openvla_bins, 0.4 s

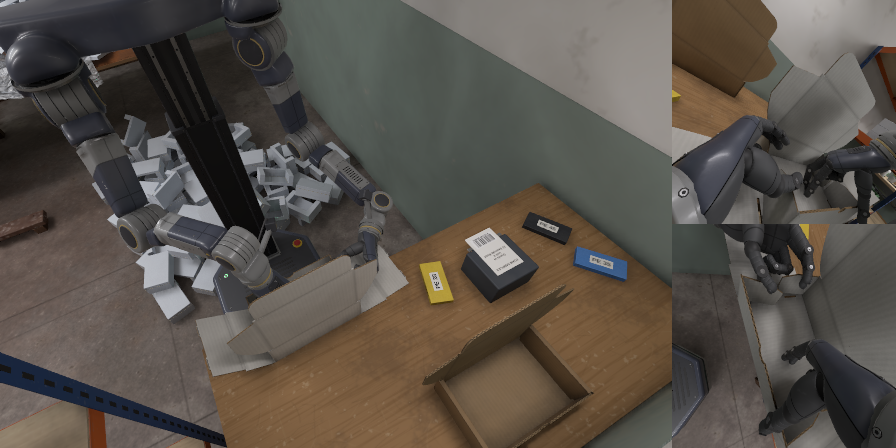R -143 183 841, -30 46 84, 89 46 7, 94, tips 17 -11 123, 23 97 127, 6 99 125, -10 41 59, -21 41 54. L 8 126 827, -79 58 -18, -54 -54 64, 46, tips 20 -17 125, 24 -77 125, 7 -78 125, -10 -40 66, -21 -39 60. Base. Camera 1643, -8 -60 -79

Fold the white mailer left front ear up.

128 125 124 128 128 128 249 129 125 127 129 131 127 128 131 128 128 128 128 128 128 128 128 128 128 128 128 128 122 126 128 127 128 128 128 128 128 128 128 128 128 128 128 128 128 128 128
